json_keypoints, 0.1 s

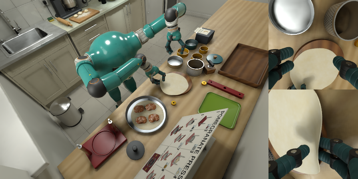R 398 151 948, 29 46 -84, -45 -71 -54, 11, tips 0 -14 145, 12 14 147, -12 14 147. L 343 319 1071, 23 9 -97, 91 34 25, 59, tips 0 39 145, 12 -37 147, -12 -38 147. Base. Camera 873 -271 1658, -58 26 -78, 54 83 -12
{"right": {"points": [363.6, 96.6, 1049.6, 405.0, 162.5, 956.9, 390.8, 140.2, 940.0], "thumb": [0.0, -14.2, 145.5], "index": [11.5, 14.2, 146.8], "middle": [-11.5, 14.3, 146.6]}, "left": {"points": [315.8, 307.9, 1187.2, 379.5, 332.3, 1080.7, 307.5, 304.9, 1061.1], "thumb": [0.0, 39.0, 145.4], "index": [11.5, -37.4, 146.7], "middle": [-11.5, -37.7, 146.7]}, "base": [0.0, 0.0, 0.000]}

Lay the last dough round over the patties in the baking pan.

{"right": {"points": [364.6, 96.7, 1051.1, 403.7, 159.5, 955.9, 393.6, 143.5, 943.8], "thumb": [0.0, -9.2, 145.5], "index": [11.5, 9.2, 146.8], "middle": [-11.5, 9.3, 146.7]}, "left": {"points": [315.8, 307.6, 1187.2, 379.7, 332.1, 1080.8, 307.3, 304.6, 1061.1], "thumb": [0.0, 39.3, 145.5], "index": [11.5, -38.1, 146.7], "middle": [-11.5, -38.0, 146.8]}, "base": [0.1, 0.1, 0.000]}
